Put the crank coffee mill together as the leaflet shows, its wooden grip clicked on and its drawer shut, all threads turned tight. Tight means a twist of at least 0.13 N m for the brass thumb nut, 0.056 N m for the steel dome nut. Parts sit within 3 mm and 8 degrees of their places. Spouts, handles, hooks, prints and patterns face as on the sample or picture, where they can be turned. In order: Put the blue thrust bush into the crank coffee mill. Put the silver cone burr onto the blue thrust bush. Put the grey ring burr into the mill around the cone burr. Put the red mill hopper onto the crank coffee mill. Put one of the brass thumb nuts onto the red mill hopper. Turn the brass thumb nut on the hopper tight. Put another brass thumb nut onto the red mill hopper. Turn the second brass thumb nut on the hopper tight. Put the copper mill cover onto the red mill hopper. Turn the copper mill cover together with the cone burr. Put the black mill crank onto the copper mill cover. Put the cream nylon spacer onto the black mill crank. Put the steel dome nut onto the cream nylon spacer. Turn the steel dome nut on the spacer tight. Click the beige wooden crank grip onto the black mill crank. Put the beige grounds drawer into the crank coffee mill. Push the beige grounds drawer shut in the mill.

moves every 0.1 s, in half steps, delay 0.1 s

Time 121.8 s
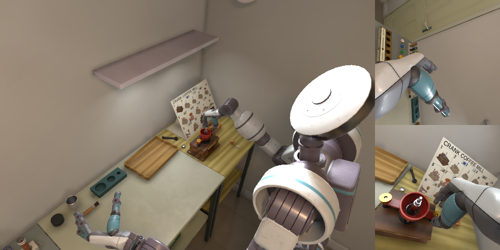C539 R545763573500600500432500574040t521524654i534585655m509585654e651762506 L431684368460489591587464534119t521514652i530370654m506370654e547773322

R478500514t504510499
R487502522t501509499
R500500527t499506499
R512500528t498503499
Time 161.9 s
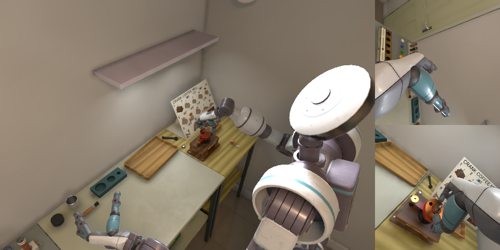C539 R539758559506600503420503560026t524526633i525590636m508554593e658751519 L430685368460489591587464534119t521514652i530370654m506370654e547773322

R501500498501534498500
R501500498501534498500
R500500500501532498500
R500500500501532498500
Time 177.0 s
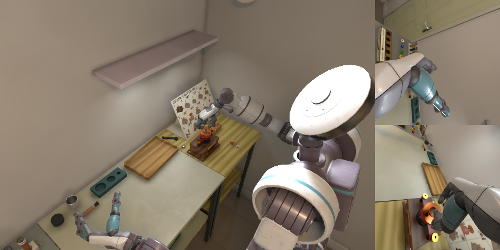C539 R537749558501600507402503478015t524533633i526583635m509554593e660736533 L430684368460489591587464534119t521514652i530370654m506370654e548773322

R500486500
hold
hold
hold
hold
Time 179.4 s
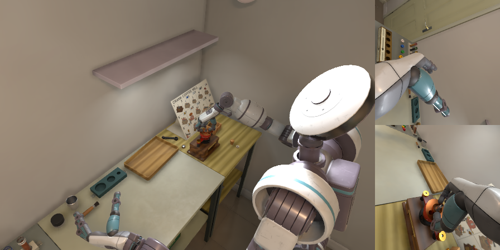C539 R538759559501600501401501488017t524532633i526583635m508554593e663740529 L430685368460489591587464534119t521514652i530370654m506370654e548773322

Rt500503500i501495500
Rt500504500i500495500
Rt500501499i500499499
Rt500504498i500496498m500500498
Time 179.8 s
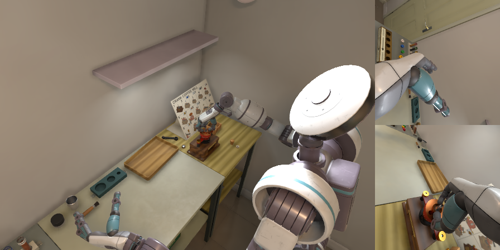C539 R538758559501600501401501488014t524533634i526579636m509554593e663740529 L430685368460489591587464534119t521514652i530370654m506370654e548773322

Rt500506497i501493496m500499496
R500500500500502500500t500507497
R500500500500504500500t500508497i501491496m500500496
R500500500500506500500m500500496
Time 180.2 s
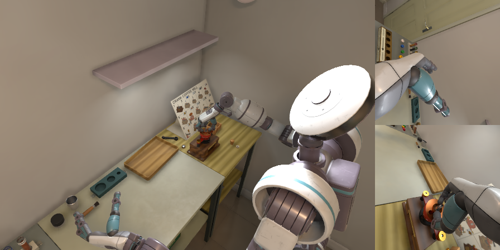C539 R538758559501600501401501488013t524533634i526580636m509553589e663740529 L430685368460489591587464534119t521514652i530370654m506370654e548773322

R500500500500510500500i502491496m500500496
R500500500500512500500m500500496
R500500500500510500500
R500502500500506500500m500500496
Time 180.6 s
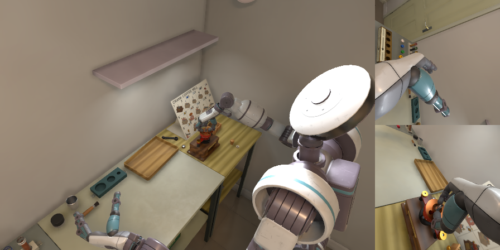C539 R538758559501600501400501495013t524533634i526580636m509554584e663741528 L430685368460489591587464534119t521514652i530370654m506370654e548773322

hold
Rm500501497
hold
hold
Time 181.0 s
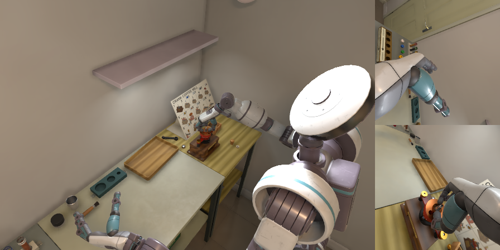C539 R538758559501600501400501497014t524534634i526580636m509555580e663741528 L430685368460489591587464534119t521514652i530370654m506370654e548773322

Rt500504498i500495498
Rt500499500i500499500m500499501
Ri500501500
hold
R500500500t500499500i500502500
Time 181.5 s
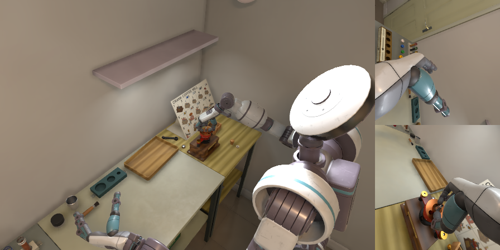C539 R538759559501600501400501497014t524533634i526580636m509554581e664741528 L430685368460489591587464534119t521514652i530370654m506370654e548773322

Rt500498500i500502500
Rt500495500i499506500m500500502
Ri499506500m500500506
Rt500498500m500500508
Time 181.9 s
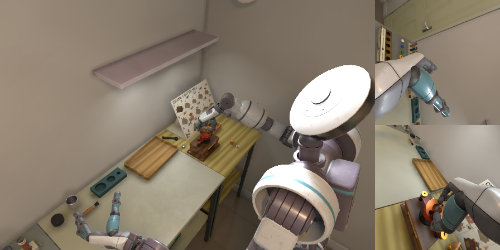C539 R538758559501600501400501497021t524528634i525586636m509553583e664741528 L430685368460489591587464534119t521514652i530370654m506370654e548773322

Rm500500508
R500496500m500501506
R500490500
R500480500m500501502
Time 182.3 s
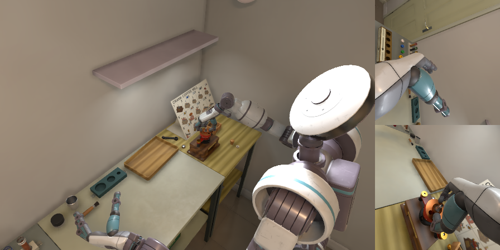C539 R538758559501600501400501497022t524528634i525588636m509554592e663741528 L430685368460489591587464534119t521514652i530370654m506370654e548773322

R500470500
R500468500e491496506
R500474500
R500484500
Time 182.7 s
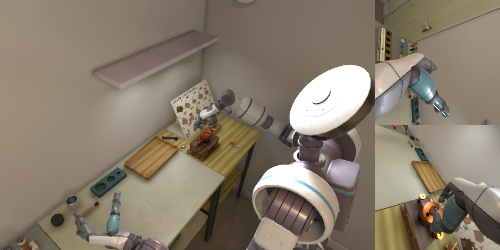C539 R538752559501600500400501497022t524528634i525588636m509555592e662740530 L430685368460489591587464534119t521514652i530370654m506370654e548773322

hold
hold
hold
R500498500500504503500t500504500i500496500
R498492499502506504500t500505500i500494500
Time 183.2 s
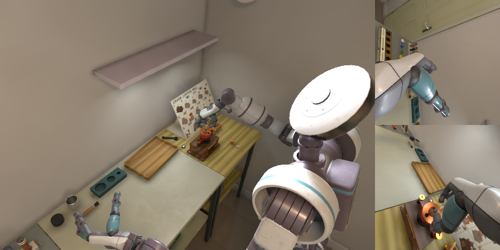C539 R538751559501600501400501497022t524529634i525588636m509555592e662739530 L430685368460489591587464534119t521514652i530370654m506370654e547773322

R496486495505512506500
R492480494507518510500i501496500
R484484491508526513500t500502500
R476490488508532516500
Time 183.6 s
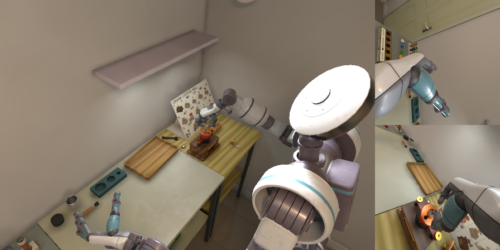C539 R536748558495600505400495507014t524533634i526581636m509555592e664742527 L430685368460489591587464534119t521514652i530370654m506370654e547773322

R469498485509534519500t500503500
R464504485511534520500t500500499i500497499
R459512486509534519500i500500499
R455520488506536519500t500499499i500499499
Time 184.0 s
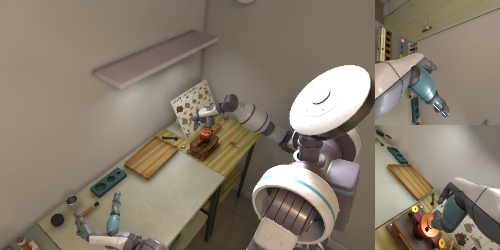C539 R530747556485598513406482530011t524535633i526579635m509555592e661751519 L430685368460489591587464534119t521514652i530370654m506370654e547773322

R451526490504536518500t500501500i500501500
R450532491503536520500
R447536495500536517500
R447540499498538516500
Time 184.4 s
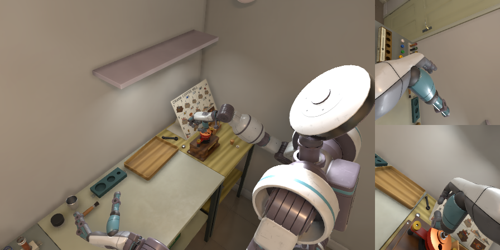C539 R519753555476595520420469552011t524536633i526580635m509555592e651762505 L430685368460489591587464534119t521514652i530370654m506370654e547773322

R444542502495538514500
R444546507495538511500
R445546512493538510500
R445548515490538507500
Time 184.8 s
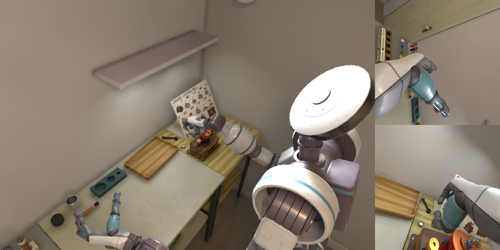C539 R510760555473594522437466570011t524536633i526580635m509555592e640769494 L430685368460489591587464534119t521514652i530370654m506370654e547773322

R447548519487538505500e416506455
R447546523486538502500e429488494
R450546529486538500500e442474527
R454546531485536497500e443466546
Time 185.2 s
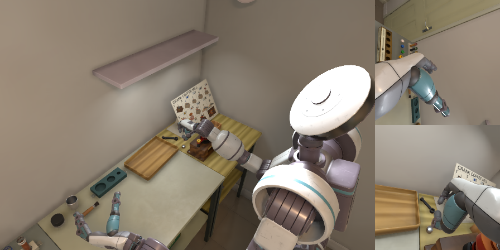C539 R498770560475595520463471588011t524536633i526580635m509555592e621769488 L430685368460489591587464534119t521514652i530370654m506370654e548773322

R459544534483534496500e443458553
R460540535482534494500e437452554
R462534537483534493500e432446547
R463534535483534490500e425446540
